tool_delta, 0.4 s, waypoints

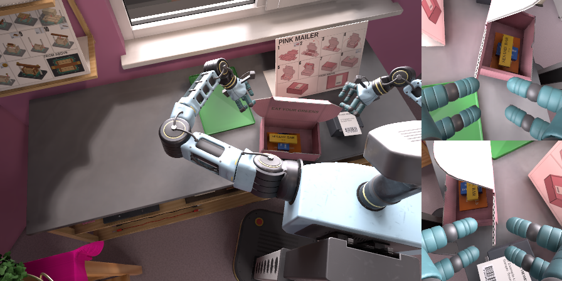R 494 956 594, -62 79 1, 16 12 98, 28, tips 19 -22 109, 19 22 109, -19 22 109, -19 -22 109. L 149 963 610, 62 77 -12, 8 -21 -97, 26, tips 19 23 109, 19 -20 108, -19 -20 108, -19 23 109. Base. Camera 1956, -1 91 42, 100 1 0

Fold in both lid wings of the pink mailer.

R499500500500500500499t500500500i500500500m500500500r500500500 L528485509501498523501t500499499i500498501m500498501r500499500 B500500500
